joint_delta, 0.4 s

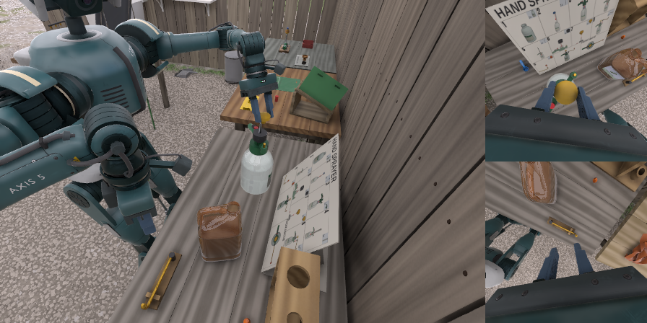R joints 105 76 -88 119 102 -103 5, 360 -333 338, -1 0 -100, 64 -77 -1, 31. L joints 90 42 -78 105 -96 80 -156, 507 111 331, 31 -27 -91, -64 -77 1, 40. Torso joints 436. Base. Camera 594 -553 746, -16 72 -68, 97 25 3

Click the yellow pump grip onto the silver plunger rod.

L497513501516501499502461 B500500500
